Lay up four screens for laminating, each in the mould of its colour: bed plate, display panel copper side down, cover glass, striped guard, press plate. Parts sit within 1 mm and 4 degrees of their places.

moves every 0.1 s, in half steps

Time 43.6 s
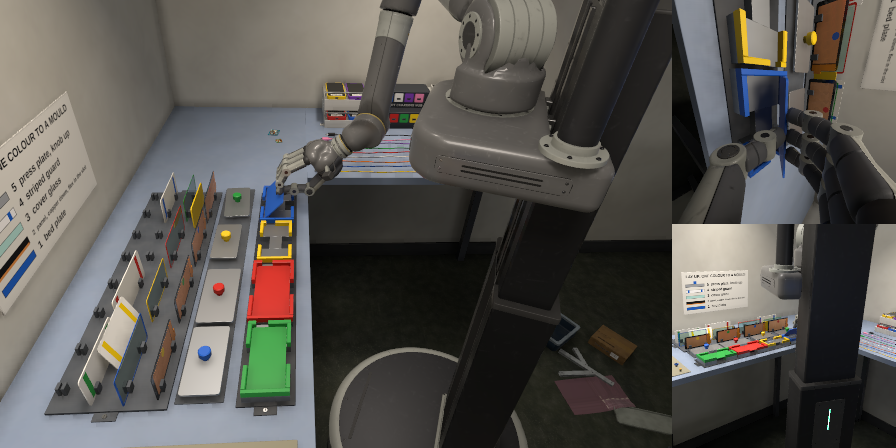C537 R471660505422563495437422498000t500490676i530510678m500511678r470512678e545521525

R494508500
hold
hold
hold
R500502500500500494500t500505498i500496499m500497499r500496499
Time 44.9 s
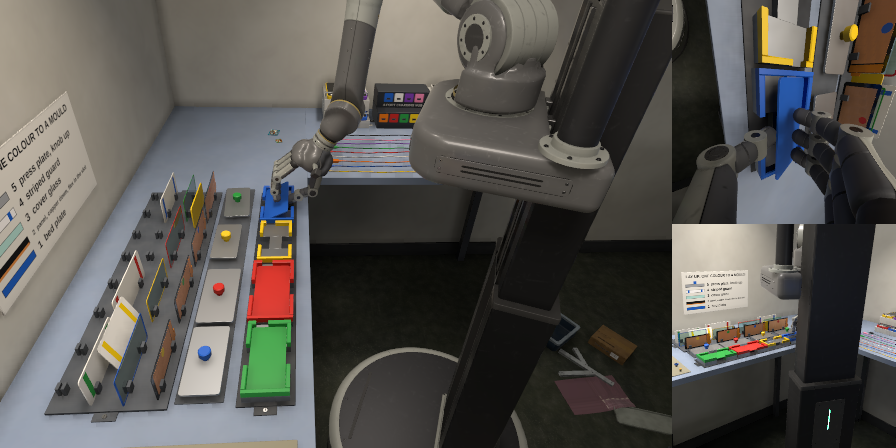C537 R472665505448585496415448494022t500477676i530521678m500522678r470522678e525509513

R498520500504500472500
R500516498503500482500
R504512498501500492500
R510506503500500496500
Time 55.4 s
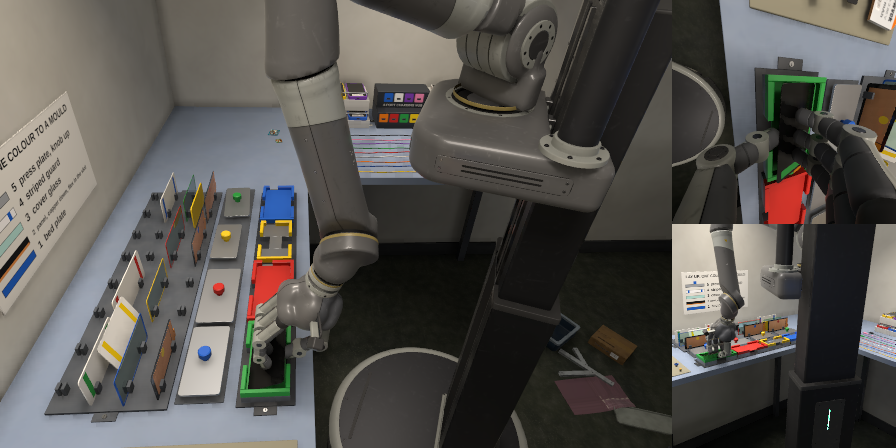C537 R481668378461592497408461494019t500480673i530523678m500523678r470523678e491507383

R510490503500500496500t500480506
R500470504500500496500t500496501
R493456512500500494500t500504499
R475458536501500492500t500507498
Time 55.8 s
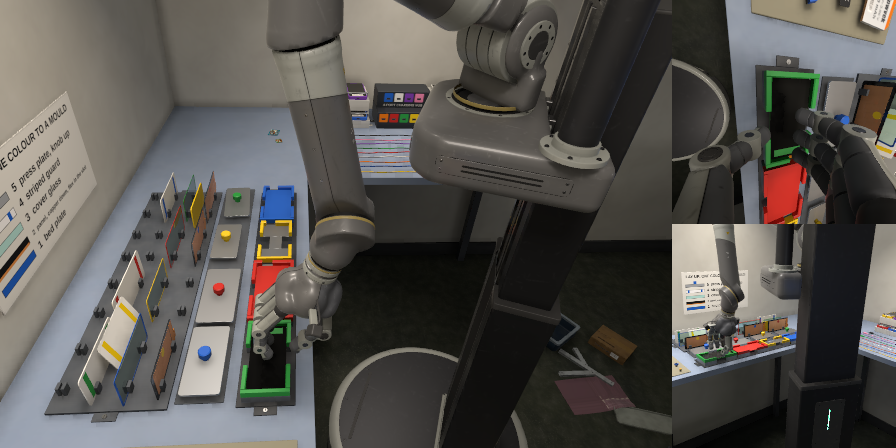C537 R481661380464593497407464493029t500471677i530523678m500523678r470523678e493500386

R455468561501500492500
R444480578501500492500
R440490584500500494500t500502500
R442492584500500496500
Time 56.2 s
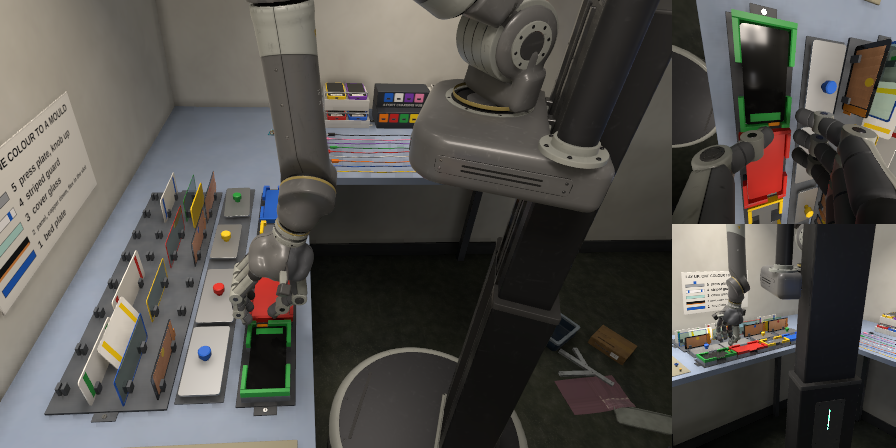C537 R469658397469595498405469493025t500474676i530523678m500523678r470523678e488493402

R442492584500500494500
R440492584500500494500
R440492586500502496500
R442490586500502496500
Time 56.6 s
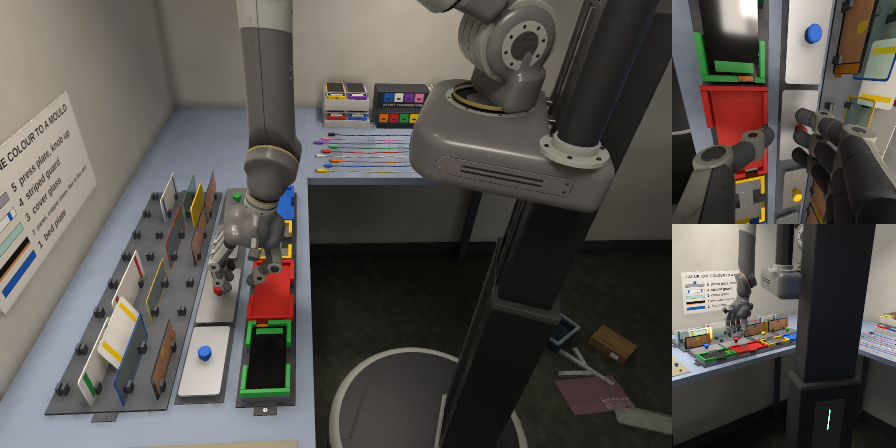C537 R456656415473596498404473494025t500475676i530523678m500523678r470523678e485491420

R442490584500500494500
R442492582500500494500
R442492582500500496500
R442492584500500496500
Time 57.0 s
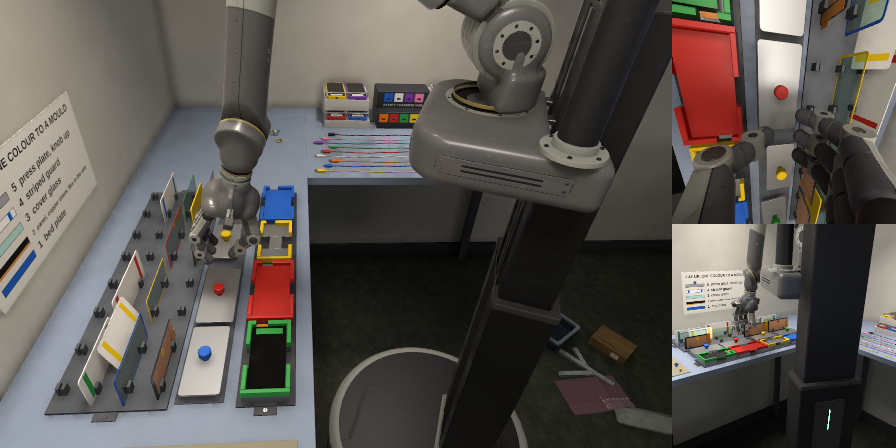C537 R445654431476597499403476493024t500475676i530523678m500523678r470523678e485491435

R442492584500500494500
R442492584500500494500
R440492582500500496500
R442494576500500496500
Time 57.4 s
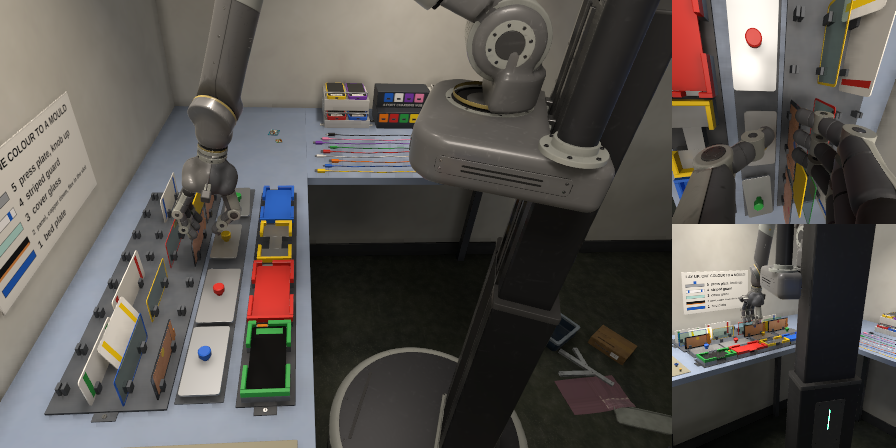C537 R430652452481598499402481493024t500475676i530523678m500523678r470523678e484494448

R451500567
R463508545500500498500
R476514522
R487510507
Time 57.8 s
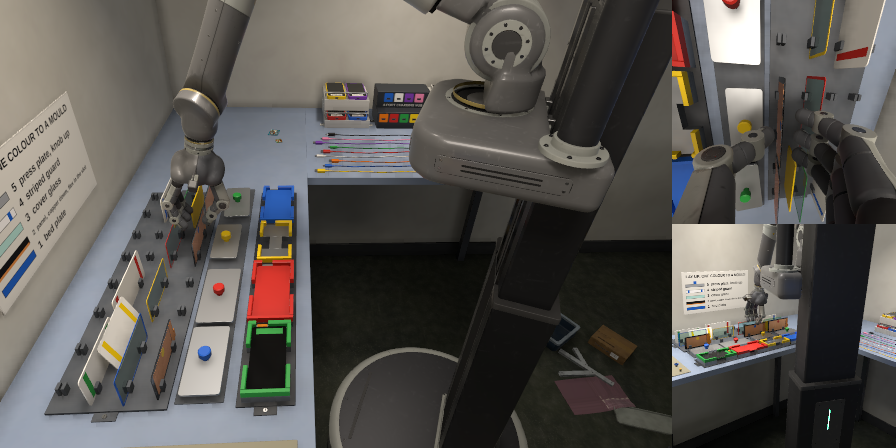C537 R423654461483599498402483493024t500475676i530523678m500523678r470523678e483499455

hold
hold
hold
hold
R500504500t500504500i500496500m500496500r500496500
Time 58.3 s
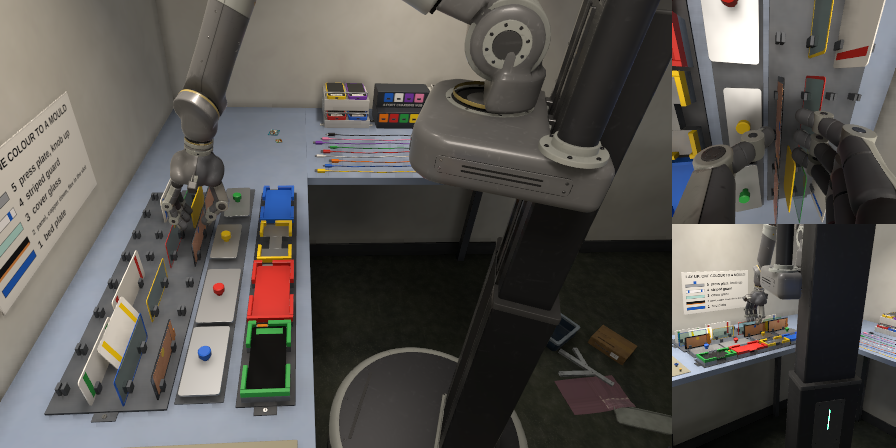C537 R423654461483598499402483493024t500475676i530523678m500523678r470523678e483500455

R500510500t500505500i500495500
R500514500t500505500i500495500m500496500r500496500
R500514500t500505500i500495500m500496500r500496500
R500514500t500505500i500495500m500496500r500496500
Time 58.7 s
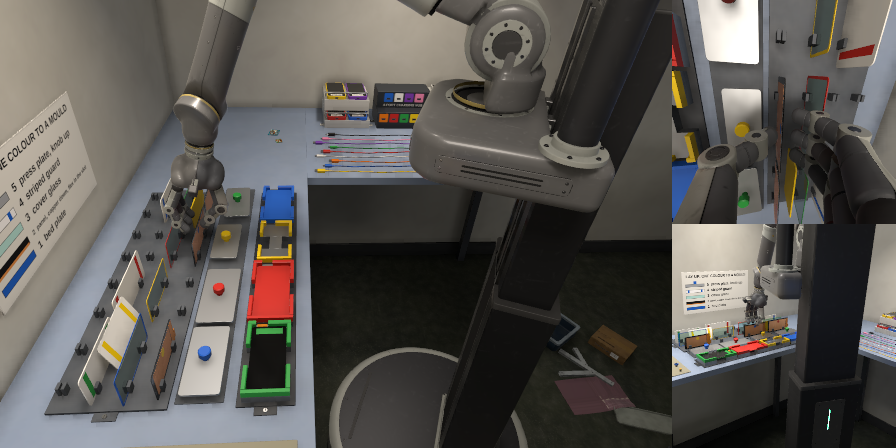C537 R423657461483598499402483493015t500480676i530518678m500518678r470519678e482502455

R500512500t500505500i500495500m500496500r500496500
R500508500t500505500i500495500m500495500r500496500
R500506500t500505500i500495500m500496500r500496500
Rt500505500i500495500m500495500r500496500
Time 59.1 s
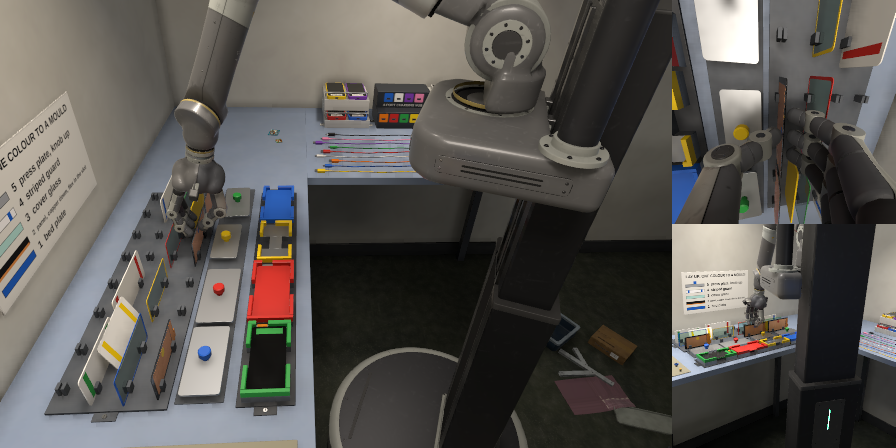C537 R423659461483598499402483493004t500485676i530512678m500513678r470514678e481504455

Rt500505500i500495500m500495500r500495500
Rt500505500i500496500m500495500r500495500
Rt500500499i500499500m500496500r500495500
Rt500503498i500498498m500499499r500500499
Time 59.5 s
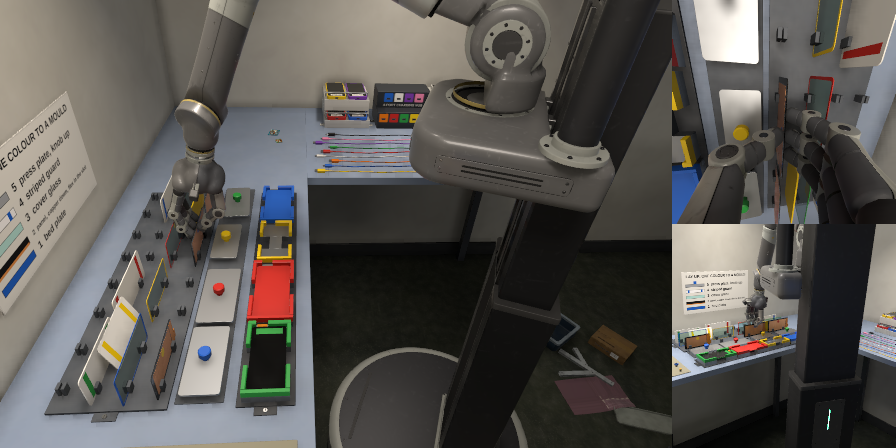C537 R423659461482598499402482493000t500488677i530510679m500510679r470510678e481504455

Rt500507497i500496498m500498499r500499499
Rt500511495i500494497m500497498r500498498
Rm500496498
R500498500i500494498r500496499
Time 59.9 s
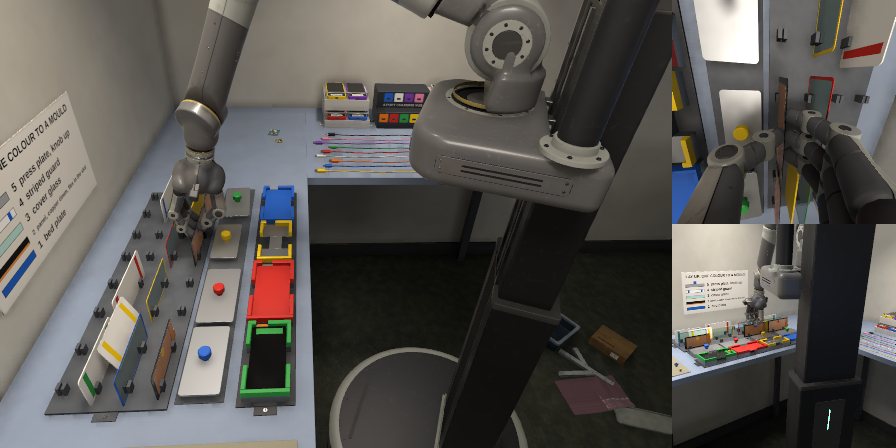C537 R423659460483598499402483493000t500489676i530509678m500509678r470510677e481504455

R500488500
R500472500500500502500
R500450500500500504500
R504432502500500506500
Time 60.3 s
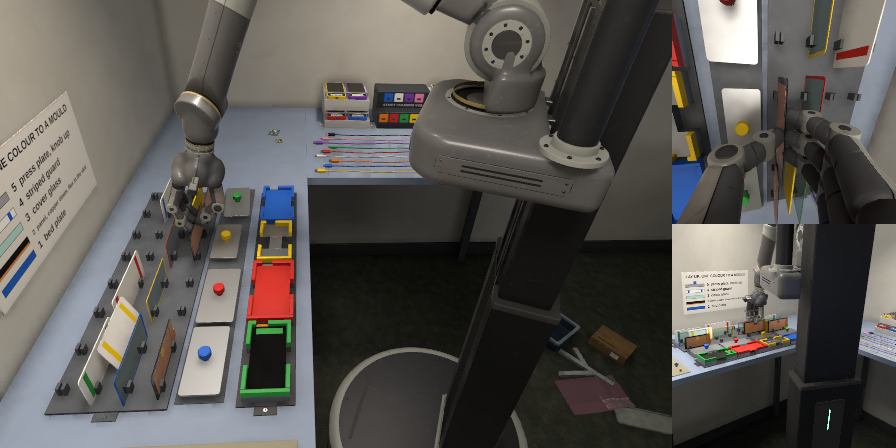C537 R423653461481598499402481493000t500489675i530509678m500509678r470510678e483499455

R510420507499500510500
R517422513499500514500
R530442528499500520500
R543464541496500526500
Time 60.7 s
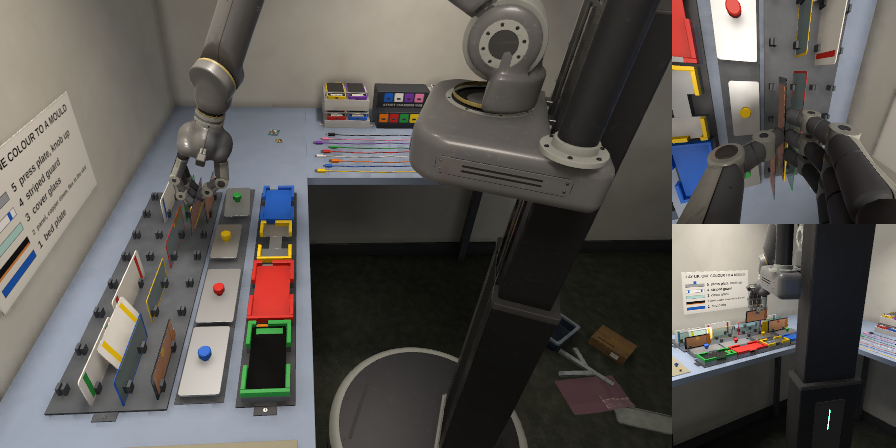C537 R426638464470595499405470493000t500489675i530508678m500509678r470510678e494485460

R551488550496500528500
R554510554498500528500e556512608
R556524554498500530500e550530606
R560532555496500534500e556548616
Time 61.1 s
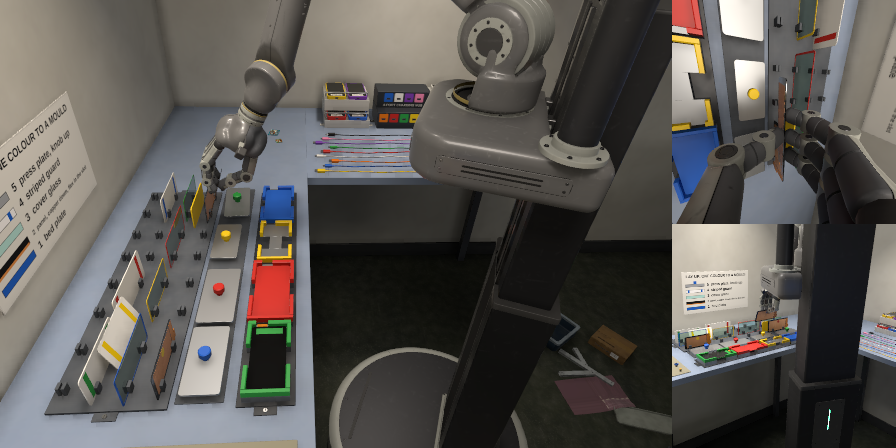C537 R438638475451587497413450494000t500489675i530508678m500509678r470510678e506485482

R566538559495500536500e567568627
R568542563497500536500e581588630
R568546563497500536500
R566546561498498534500
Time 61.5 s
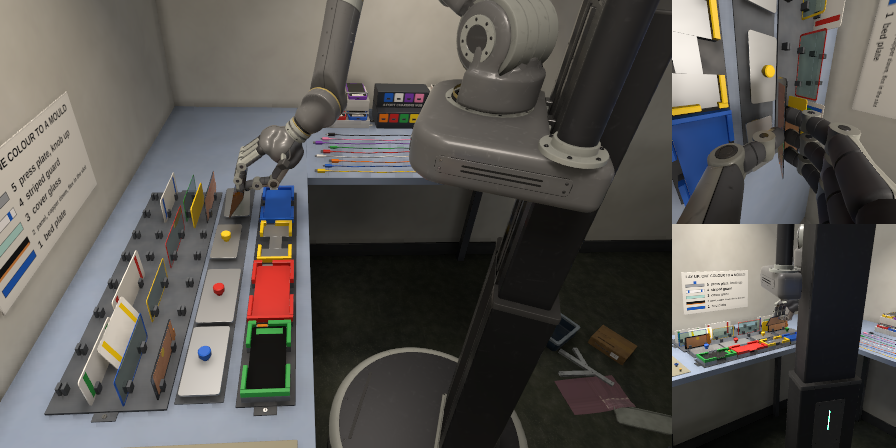C537 R451646488430571496429429495000t500489675i530508678m500509678r470510678e523503509

R566544559498498532500
R564540555498500528500
R561534547498500522500
R557528538499500516500
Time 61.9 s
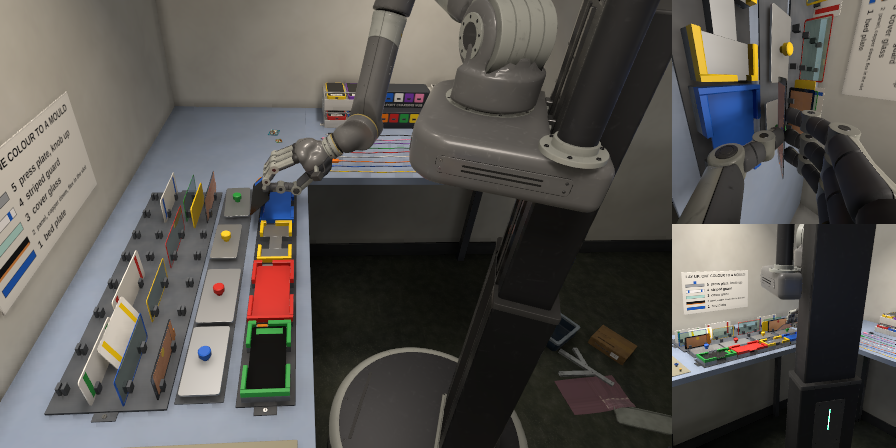C537 R465654500416555494446416496000t500489675i530508678m500509678r470510678e544522524

R548524532499500512500
R534516525499500508500i500496498r500495497
R521510516
R510504507
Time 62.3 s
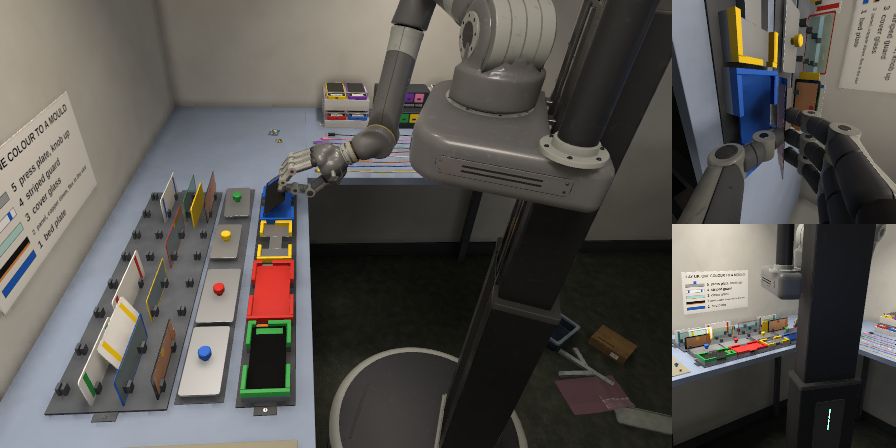C537 R473658505413549494451413496000t500489675i530509678m500509678r470510677e553529527

hold
hold
hold
hold
R500510498498500500500
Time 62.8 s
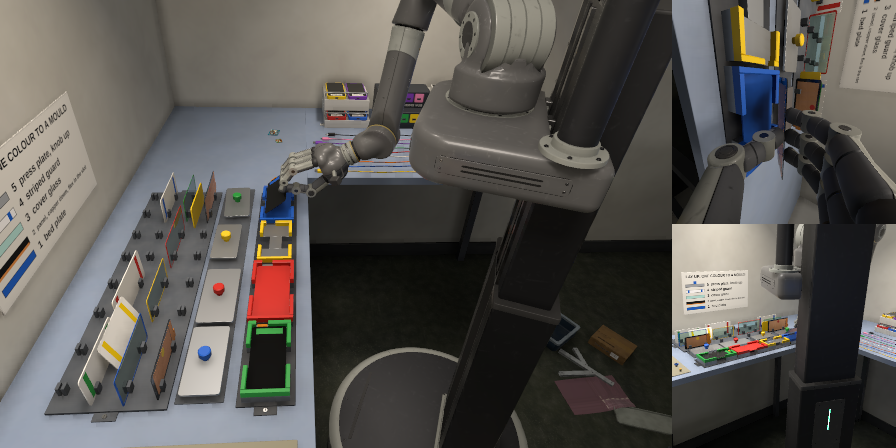C537 R473658506413549494451413496000t500489675i530509678m500509678r470510677e553529527

R498520498
R496520498498500500500
R496514500
R496510500
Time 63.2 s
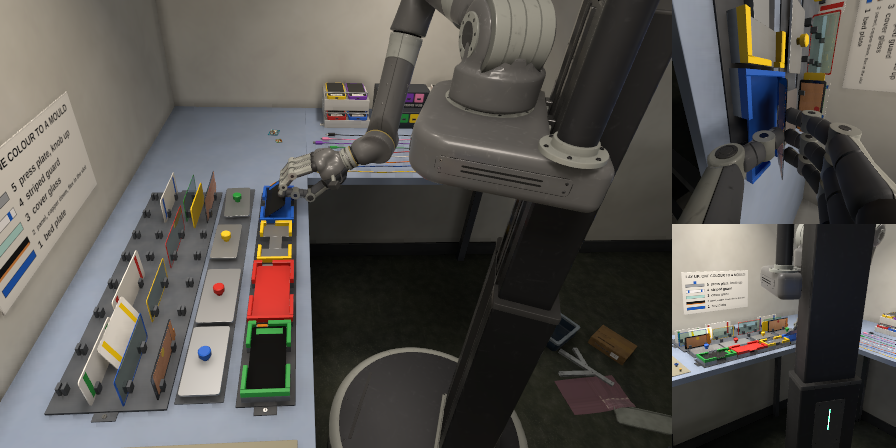C537 R472662505413549493451413498000t500489675i530509678m500509678r470510677e552532528

R494508500
hold
hold
hold
hold
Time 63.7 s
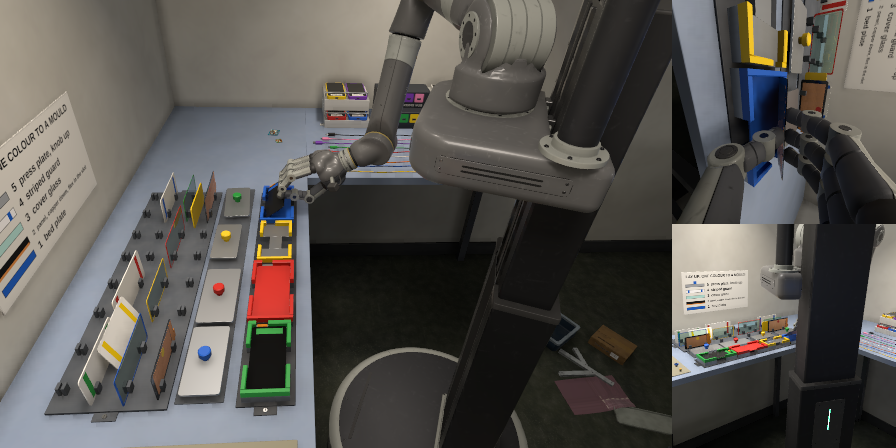C537 R472663505413549493451413497000t500489675i530509678m500509678r470509677e552533528

hold
R500502500501500492500t500504498i500497499m500498499r500498499
R500504500501500484500t500499500i500499500m500499500r500499500
R500504500502500476500t500499500i500502500m500502500r500502500
R498504500502500468500t500498500i500503500m500503500r500503500
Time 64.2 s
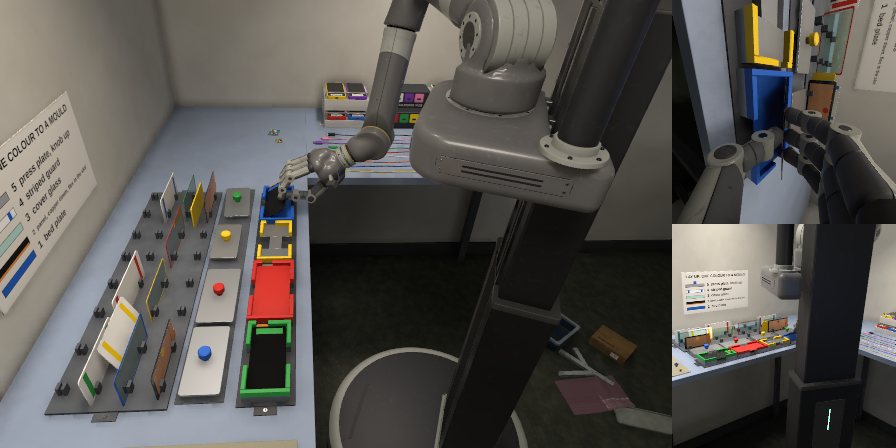C537 R472663505419558494442419497000t500487676i530509678m500510678r470510677e547527526

R494504500503500462500t500497500i500505500m500505500r500505500
R494504498503500460500t500492500i500509500m500508500r500508500
R494506498505500460500t500488500i500511500m500511500r500510501
R494510500505500460500t500490500
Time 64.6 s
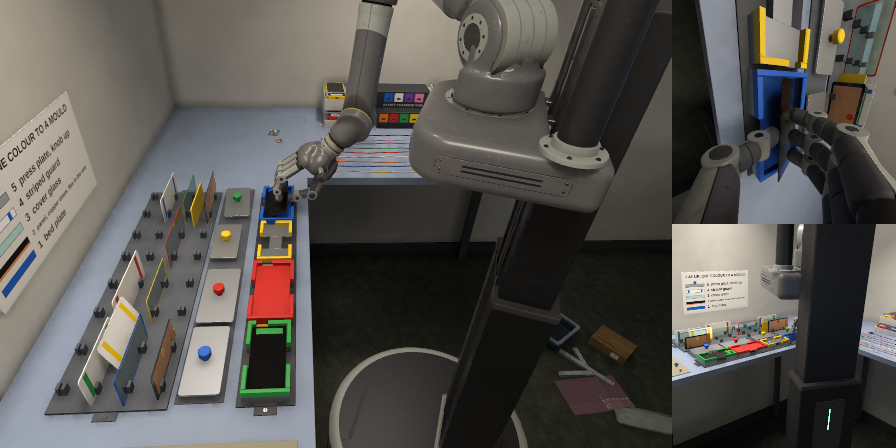C537 R472665505438578495422438495013t500481676i530518678m500518678r470518677e530514517

R496514500503500462500t500494500r500505501
R500514500503500464500
R506514500502502474500t500495501
R508514501501502488500t500492503r500501500
